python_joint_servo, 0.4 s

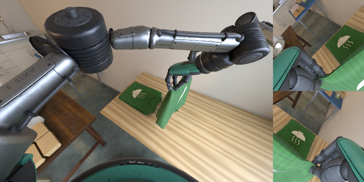R joints 87 56 -74 74 109 -74 -41, 555 -286 1222, 0 0 -100, 53 85 0, 0, tips 19 39 125, 22 54 127, 2 47 124, -12 47 122, -28 49 109. L joints 105 -15 -92 77 79 -115 134, 378 -146 1222, 0 0 -100, -68 -74 0, 0, tips 5 -37 123, 21 -48 125, 1 -55 128, -13 -47 122, -28 -49 109. Torso joints 426. Base. Head 3 46. Camera 83 4 1487, 69 4 -72, 5 -100 0
right.servo_j([1.520, 0.981, -1.290, 1.296, 1.894, -1.296, -0.723])
right.gripper.move(0.000)
right.move_thumb(0.019, 0.039, 0.125)
right.move_index(0.022, 0.054, 0.127)
right.move_middle(0.002, 0.047, 0.124)
right.move_ring(-0.012, 0.047, 0.122)
right.move_little(-0.028, 0.049, 0.109)
left.servo_j([1.835, -0.265, -1.599, 1.340, 1.385, -2.009, 2.330])
left.gripper.move(0.000)
left.move_thumb(0.005, -0.037, 0.123)
left.move_index(0.021, -0.048, 0.125)
left.move_middle(0.001, -0.055, 0.128)
left.move_ring(-0.013, -0.047, 0.122)
left.move_little(-0.028, -0.049, 0.109)
torso.move(0.426)
base.move(0.000, 0.000, 0.000)
head.move(0.051, 0.798)

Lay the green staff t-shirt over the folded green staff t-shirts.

right.servo_j([1.524, 0.932, -1.287, 1.194, 1.905, -1.325, -0.794])
right.move_thumb(0.021, 0.080, 0.100)
right.move_index(0.017, 0.025, 0.112)
right.move_middle(0.005, 0.038, 0.119)
right.move_little(-0.027, 0.049, 0.109)
left.servo_j([1.865, -0.271, -1.628, 1.289, 1.438, -1.930, 2.335])
left.move_thumb(0.021, -0.080, 0.100)
left.move_index(0.018, -0.027, 0.113)
left.move_middle(0.005, -0.037, 0.119)
